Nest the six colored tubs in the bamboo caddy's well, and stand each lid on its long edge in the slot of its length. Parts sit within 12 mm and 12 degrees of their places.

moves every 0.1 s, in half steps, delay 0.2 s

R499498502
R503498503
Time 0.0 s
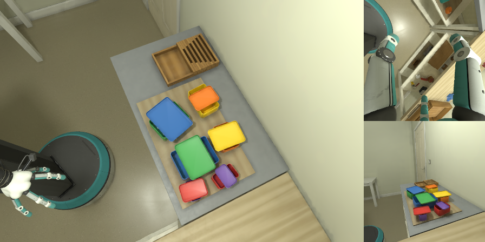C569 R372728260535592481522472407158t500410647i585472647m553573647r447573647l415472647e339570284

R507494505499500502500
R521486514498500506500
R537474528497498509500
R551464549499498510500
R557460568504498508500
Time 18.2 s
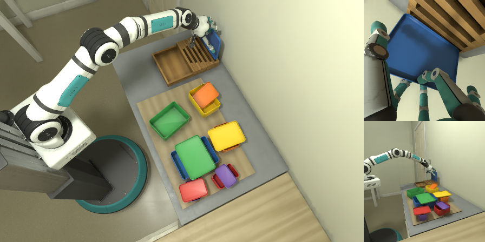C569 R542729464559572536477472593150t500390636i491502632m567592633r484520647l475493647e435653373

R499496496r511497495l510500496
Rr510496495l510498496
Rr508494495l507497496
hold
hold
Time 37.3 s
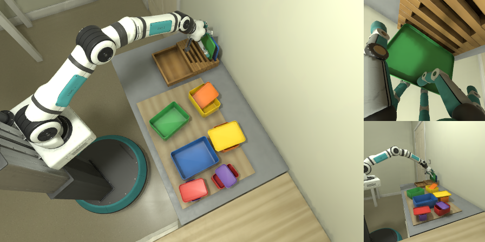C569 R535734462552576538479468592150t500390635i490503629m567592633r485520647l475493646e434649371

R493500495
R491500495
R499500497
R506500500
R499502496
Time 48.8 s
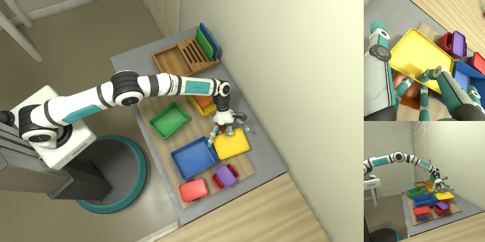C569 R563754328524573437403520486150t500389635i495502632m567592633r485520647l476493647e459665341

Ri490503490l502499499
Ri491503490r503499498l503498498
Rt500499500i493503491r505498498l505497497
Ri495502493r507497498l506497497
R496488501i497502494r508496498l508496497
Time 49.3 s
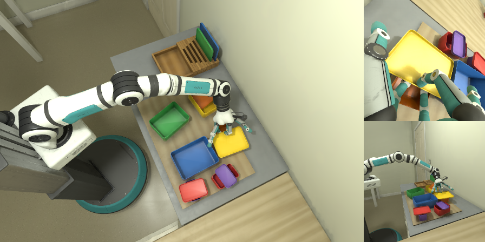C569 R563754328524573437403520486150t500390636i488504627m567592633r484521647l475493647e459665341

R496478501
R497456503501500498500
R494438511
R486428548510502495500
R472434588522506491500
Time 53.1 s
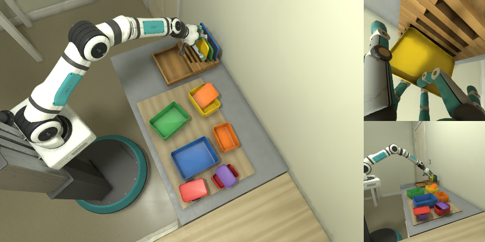C569 R530738458558573536478471593149t500389636i489503626m567592633r486519646l477491646e430644371

hold
R501500498506502494500
R502502501510502491500
R499504502
R498504499
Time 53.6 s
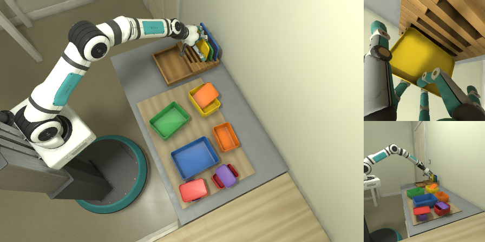C569 R530738458560570538477470593149t500389636i489503626m567592633r486519646l477491646e430643371

R501504498
R503502499
R497500497
R492500493
R497500497
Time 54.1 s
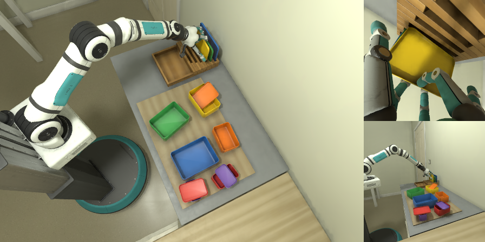C569 R531740459561569539477469592149t500389636i489503626m567592633r486519646l477491646e431644371

R506500500
R501502498
R494502494
R497500497
R504500499
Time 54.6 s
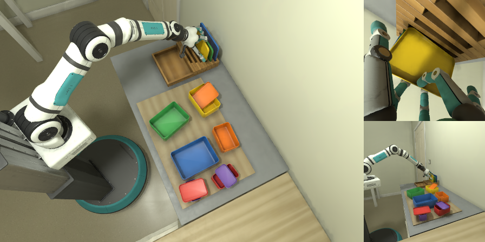C569 R530741459561569539477469592149t500389636i489503626m567592633r486519646l477491646e431645372

hold
R498502495
R498504489
R502506488
R503510491503500499500
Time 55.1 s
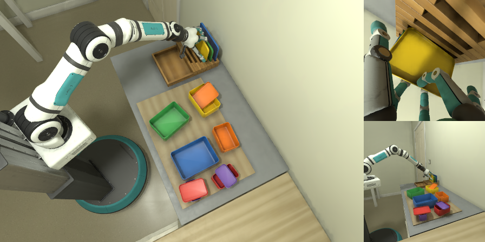C569 R530741459561569539477469592149t500389636i489503626m567592633r486519646l477491646e431645372

R498516495501500496500
R494522500498500495500
R492526506494500494500
R492528506493500491500
R492524506493500491500
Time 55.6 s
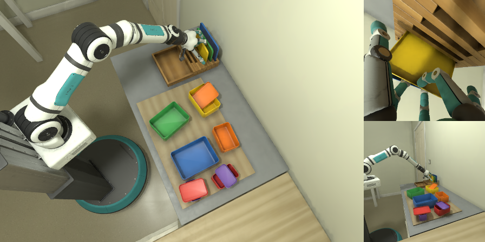C569 R530746458563567538476470592149t500389636i490503626m567592633r486519646l477492646e431646372

R495518502
R498510499
hold
hold
hold
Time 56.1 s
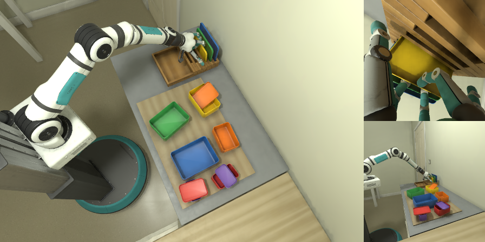C569 R529751459566566536475475593149t500389636i489503626m567592633r486519646l477492646e431651375

Rt500501500i508497509r495506499l493498499
Ri510497508r496506499
Ri511497509r496506499l493498499
Rt500499499i510497506r496505500l494498500
Ri511497506r499502501l498500501
Ri511496506r500500501l500501502
Ri511496506l502501502
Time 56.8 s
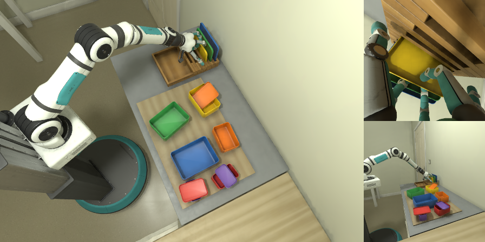C569 R529751459566566536475475593154t500390636i500500634m567592633r482525645l470489645e431651375

Ri512496506l502501501
Ri512496505
Ri511496504r500499500
Ri511497503
Ri511497502
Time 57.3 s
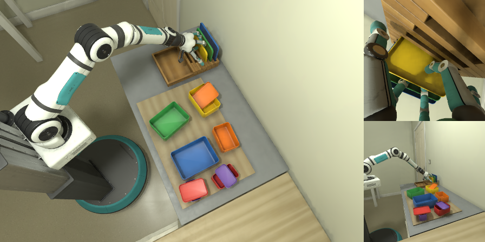C569 R529751459566566536475475593154t500389635i516495643m567592633r482525646l471490647e431651375

Ri509497502
R499490497
R497478497
R494450494i501500500
R496420488
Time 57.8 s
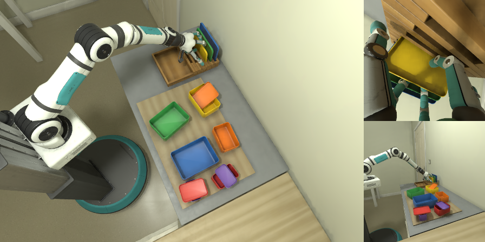C569 R529751459566566536475475593154t500389635i530490647m567592633r482525646l471490647e431650375

R504396470497498501500
R513394445496498505500
R524416413495496507500
R532448390495496509500
R537480382495496509500
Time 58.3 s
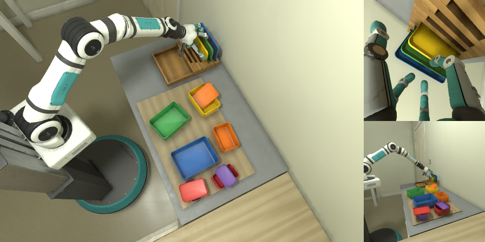C569 R530730454565567535474476594154t500389635i531490647m567592633r482525646l471490647e427637368

R535498385495496507500
R535512387494496506500
R532518388494496506500
R533526387495494507500
R534530385495494507500
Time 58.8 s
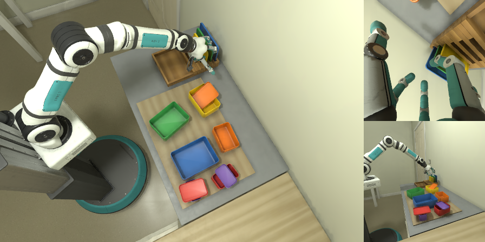C569 R539725424559573534472478594154t500389635i531490647m567592633r482525646l471490647e430627353

R532536395495496507500
R523542415
R515538446497498501500
R505526472
R501512492
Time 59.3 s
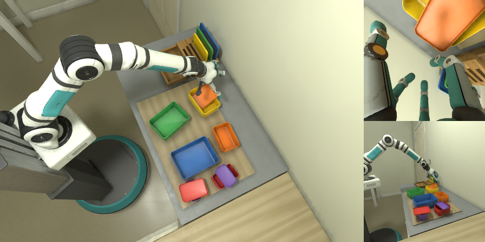C569 R547734397554577534470480593154t500389635i531490647m567592633r482525646l471490647e436628342

hold
R496502499
hold
hold
hold
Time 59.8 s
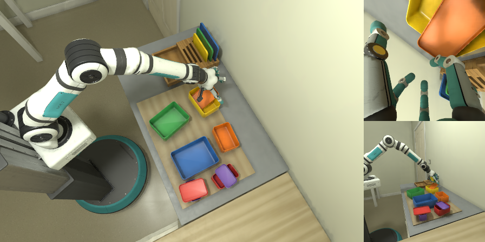C569 R548739394553578533470481593154t500389635i531490647m567592633r482525646l471490647e438630342

hold
hold
R498498499
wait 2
R498498499t500522511i493502501m492489509
Ri488504496m491487510
Rt500521509i487504496m490487509
Rt500516503i486504494m490487508
Rt500514502i489504496m491488506
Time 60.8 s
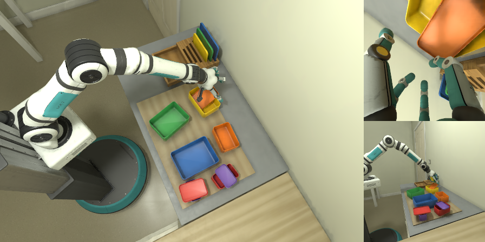C569 R548739394554578533470481593137t500405644i526492647m562584639r482525646l471490647e438630342

Rt500514500i489504495m492489504
Rt500513499i489503495m495493502
Rt500509499i490503495m496494501
Ri490503495m496494501
Ri490503494m496494500
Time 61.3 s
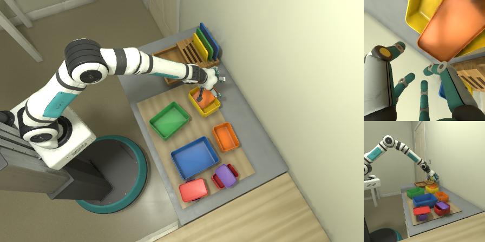C569 R548739394553578533470481593108t500428647i508497639m549568647r482525646l471490647e438630342

Ri490503494m496495500
Ri491503494m496495500
Ri493503495m496495499
R499510497500498500500m496495499
R501524496500496500500m497495499
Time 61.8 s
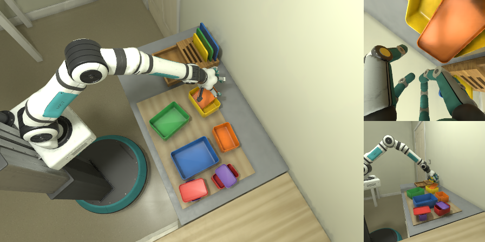C569 R548739394553578533470481593099t500433646i494502631m543560648r482525646l471490647e438630342

R501534496
R499536497m499498500
R497534497
R497528497
R499520497
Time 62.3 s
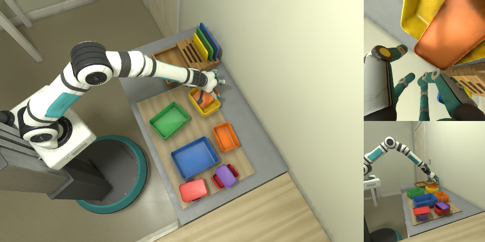C569 R549745394553578534468481593094t500433646i490504628m539553647r482525646l471490647e441633342

R498512499
R498504499
hold
hold
hold
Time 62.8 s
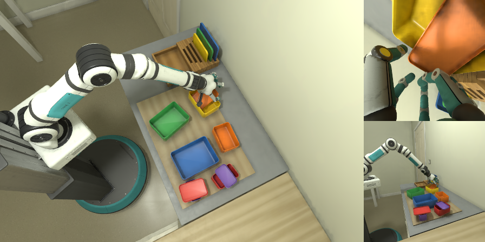C569 R549751394553578534468481593093t500433646i490504628m539553647r482525646l471490647e443636343

Rt500514500m492490500
hold
hold
Rt500507500m496493499
Rt500510500m494489499
Rt500514499m493485498
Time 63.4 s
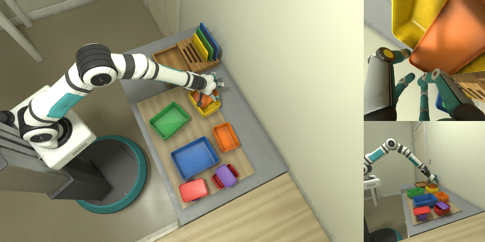C569 R549751394553578534468481593082t500443647i490504628m533548647r482525646l471490647e443636343

Rt500517498m493484498
Rt500518497m494483498
Rt500520496m495483498
hold
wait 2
R502494501499498502500
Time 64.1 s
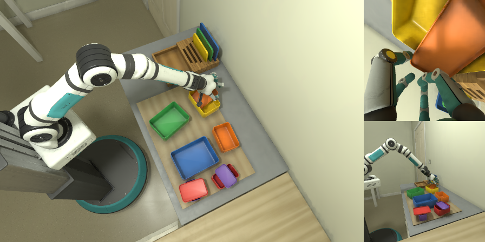C569 R549751394553578534468481593080t500448647i490504628m536550647r482525646l471490647e443636343

R504492506499496504500
R508490507497496508500
R511488506494500513500
R516488503488500515500
R518490502488500517500
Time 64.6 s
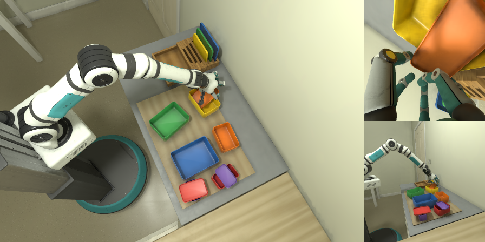C569 R550749395549581534467481592080t500449647i490504628m536551647r482525646l471490647e444637343

R515494501488500517500
R508496501492502512500
R503498499495500507500
R501496498497500503500
hold
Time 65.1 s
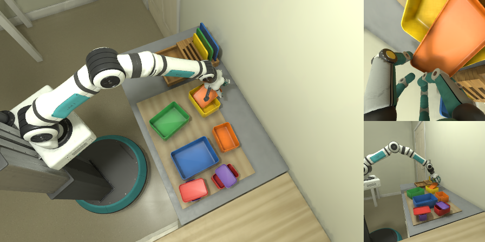C569 R553749396538589525470486594080t500449647i490504628m536551647r482525646l471490647e447643345

hold
hold
R499486496499500502500
R501472490498502506500
R505458485495502509500
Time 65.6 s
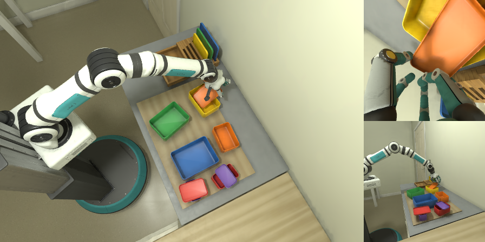C569 R554748395537590524470487594080t500449647i490504628m536551647r482525646l471490647e448644346

R505452480492502510500
R500454475492502512500
R496464469492504512500
R491478465494502511500
R486488468495502507500
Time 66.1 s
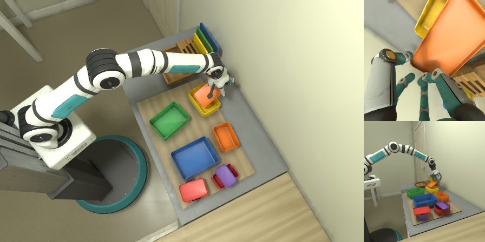C569 R554738390529594519473489596080t500449647i490504628m536551647r482525646l471490647e447642344

R485496476
R488500485
hold
hold
hold
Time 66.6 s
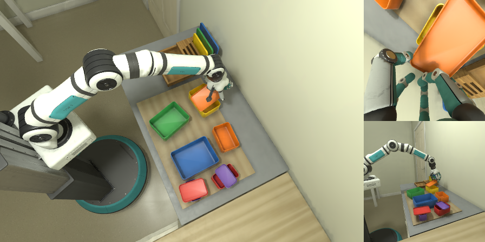C569 R552737384525595516475491596080t500449647i490504628m536551647r482525646l471490647e446640342

R504512501499500504500
R509526503498500506500
R511538506496500505500
R511538506496500505500
R508536507496500505500
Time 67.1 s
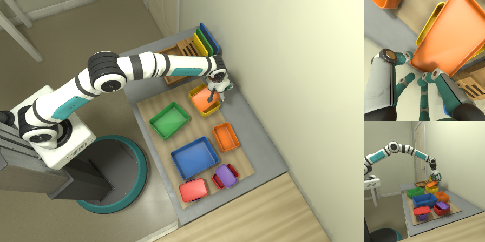C569 R553741385523596514475492596080t500449647i490504628m536551647r482525646l471490647e449643342

R507534505498500506500
R505530504499500504500
R501528503
R499520502
R500512500500500500500
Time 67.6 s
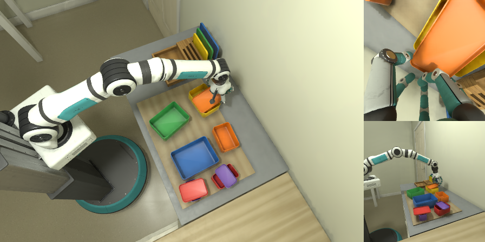C569 R556750386518598512475493597080t500449647i490504628m536551647r482525646l471490647e454654345

R500506500
R498504499
hold
hold
hold
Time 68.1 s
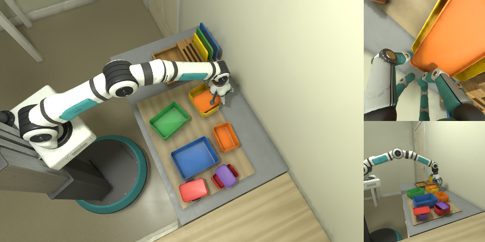C569 R556754386518598512475493597080t500449647i490504628m536551647r482525646l471490647e455657345

R498498499t500478499m504506500
Rt500472498m507509500
Rt500473497m508511499
Rt500488498m503505499
Rt500504501m499498500
Rt500510502m497496500
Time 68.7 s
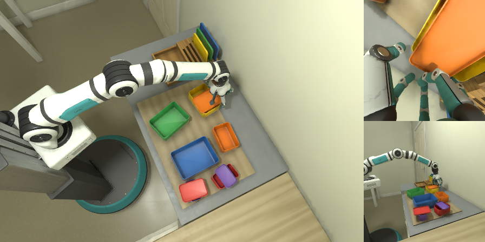C569 R556754387518598512475493597102t500424645i490504628m542557647r482525646l471490647e455657345

Rt500510502m497496500
hold
Rm499499500
hold
hold
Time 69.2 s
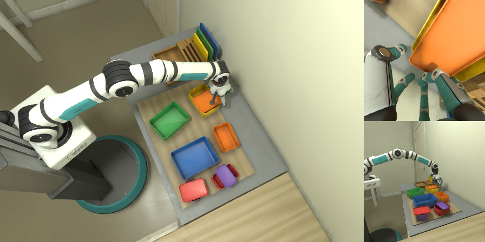C569 R556754387518598512475493597095t500432647i490504628m540555646r482525646l471490647e455657345

R498490499
R496478499498498499500
R492452499497488497500
R485434499496472494500
R475438500489448488500
R464456500482426485500
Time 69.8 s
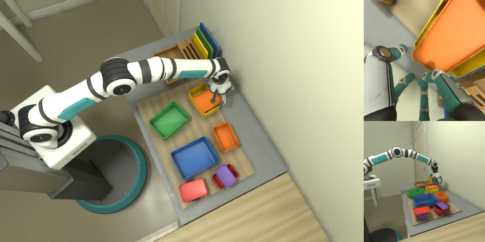C569 R555747387519598511469495595095t500432647i490504628m539555646r482525646l471490647e453654345

R459470503471416486500
R457478502464416488500
R456482504456420493500
R456484504449426499500
R458492505443430506500
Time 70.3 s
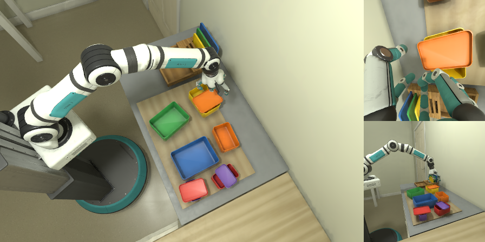C569 R546738387525597504417519552095t500432647i490504628m539555646r482525646l471490647e445639346

R460498505439434511500
R465510505442442516500
R470522502448452516500
R481522500466470512500
R490514499
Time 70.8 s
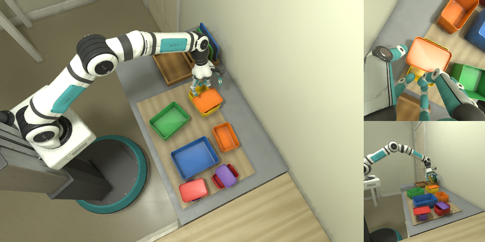C569 R536738387524592469404520483095t500432647i490504628m539555646r482525646l471490647e440640355

R497506497497498501500
R497504497
hold
hold
hold
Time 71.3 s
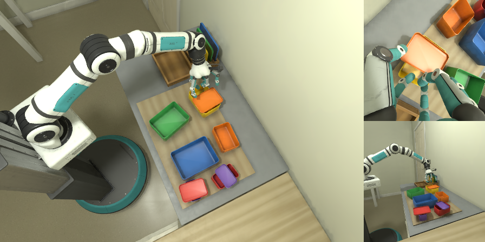C569 R534741387524589462405514472095t500432647i490504628m539555646r482525646l471490647e441644359

Rt500490500i506498507m505506500
Ri512496511m507509499
Rt500484497i510496507m510514496
Rt500485496i509497504m510514495
Rt500487497i508497503m510514495
Rt500491498i510497504m509511495
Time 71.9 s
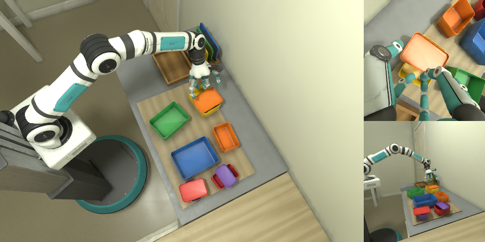C569 R534741387524589462405514472112t500419646i499500636m547565645r482525646l471490647e441644359

Rt500493499i510497505m507509496
Rt500493498i510497504m505507496
Rt500493498i511496504m504506497
Rt500492497i511496503m503505498
Rt500493497i511496503m503504499
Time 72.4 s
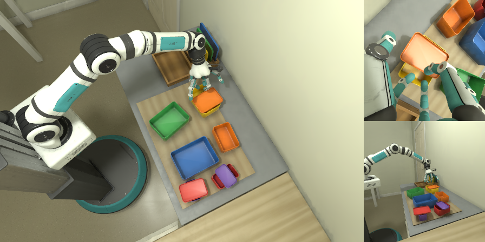C569 R534741387524589462405514472135t500404642i512496642m559580638r482525646l471490647e441644359

Rt500493497i511496503m503503499
R499500497t500493496i510497502m503504498
R497510497500498500500t500494496m503505497
R498520495500494500500i504499501m503505497
R498528495t500498499
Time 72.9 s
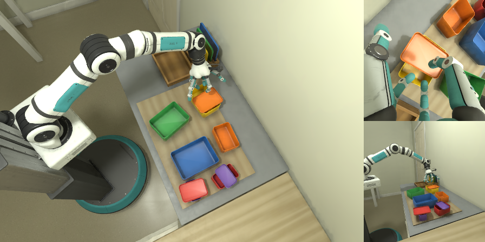C569 R534741387524589462405514472148t500392637i528491646m563587636r482525646l471490647e441644359

R499532497
R499528497
R502520494
R505510487
R508504482
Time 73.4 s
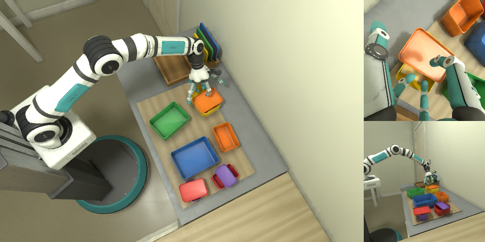C569 R534749386525589463406514470154t500389635i531490647m566591633r482525646l471490647e442646359

R507506486
R505512491
R501516496
R499518497
R499518496
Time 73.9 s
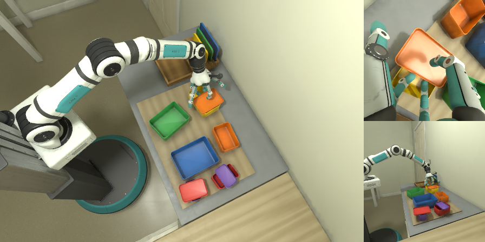C569 R536752384525589463406514470153t500389635i531490647m566591633r482525646l471490647e444648359

R503514492498500499500
R506506487497500497500
R507498486493500495500
R503492491484500490500
R499488497476500485500
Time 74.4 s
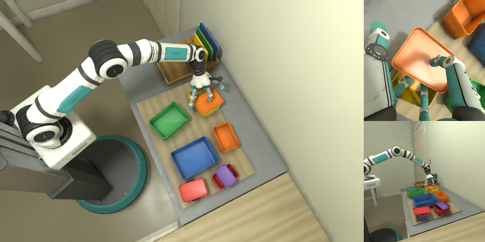C569 R537756382526588461406515469153t500389635i531490647m566591633r482525646l471490647e445651359

R495486502472500482500
R494486504475500481500
R497490503483500488500
hold
hold
